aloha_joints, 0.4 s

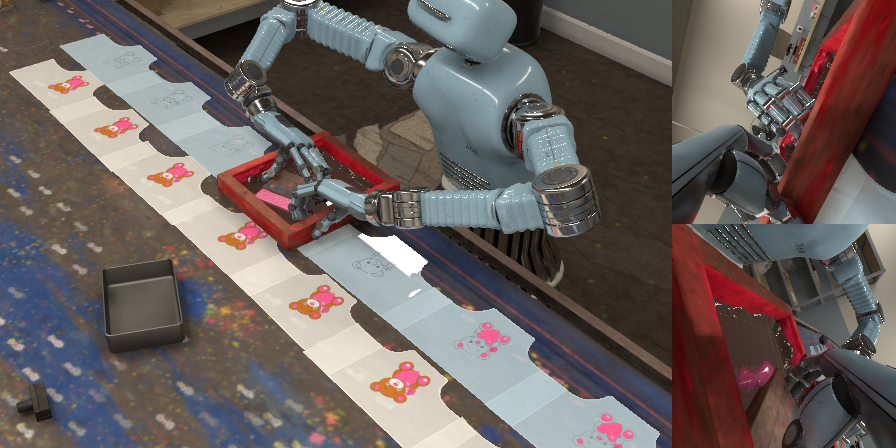R joints 40 97 -24 119 145 -55 -105, 459 -165 21, 43 18 -88, -35 94 2, 108, tips 16 18 124, 25 156 126, 7 157 125, -11 156 121, -28 157 102. L joints 109 77 -101 131 -22 -6 82, 513 -34 32, 50 -23 -83, 0 96 -27, 18, tips 15 -67 129, 25 -100 128, 7 -103 128, -12 -107 122, -27 -94 106. Torso joints 180. Camera 1348 1129 1139, -48 -63 -61, -79 62 -1
[1.903, 1.351, -1.755, 2.287, -0.380, -0.106, 1.433, 0.16, 0.015, -0.067, 0.129, 0.025, -0.100, 0.128, 0.007, -0.103, 0.128, -0.012, -0.107, 0.122, -0.027, -0.094, 0.106, 0.700, 1.699, -0.410, 2.068, 2.539, -0.959, -1.829, 1.00, 0.016, 0.018, 0.124, 0.025, 0.156, 0.126, 0.007, 0.157, 0.125, -0.011, 0.156, 0.121, -0.028, 0.157, 0.102, 0.180]

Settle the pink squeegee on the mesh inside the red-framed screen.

[1.894, 1.353, -1.748, 2.286, -0.383, -0.105, 1.434, 0.02, 0.018, -0.093, 0.121, 0.022, -0.082, 0.122, 0.006, -0.090, 0.124, -0.011, -0.104, 0.122, -0.027, -0.094, 0.106, 0.702, 1.699, -0.411, 2.068, 2.538, -0.959, -1.827, 0.96, 0.016, 0.025, 0.127, 0.024, 0.146, 0.129, 0.007, 0.154, 0.127, -0.011, 0.149, 0.122, -0.027, 0.152, 0.107, 0.180]
